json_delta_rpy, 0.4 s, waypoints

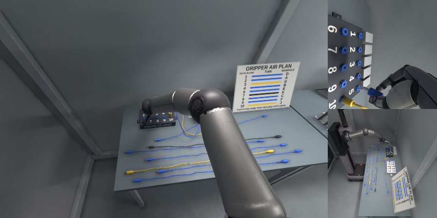R 659 -54 144, 23 -59 -77, 94 34 2, 3, tips 14 28 105, 13 50 106, 6 37 55, -8 35 49. Base. Camera 132 -10 677, 69 -7 -72, -11 -99 0

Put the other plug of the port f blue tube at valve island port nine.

{"arm": {"position": {"x": 15.4, "y": -12.1, "z": -40.1}, "rotation": {"roll": -5.3, "pitch": -0.7, "yaw": 1.5}, "grip": 0.00, "thumb": {"thumb_x": 0.3, "thumb_y": 5.6, "thumb_z": -1.4}, "index": {"index_x": 1.0, "index_y": -6.0, "index_z": -2.0}, "middle": {"middle_x": 0.0, "middle_y": 0.1, "middle_z": -0.7}, "ring": {"ring_x": 0.0, "ring_y": 0.0, "ring_z": 0.1}}}
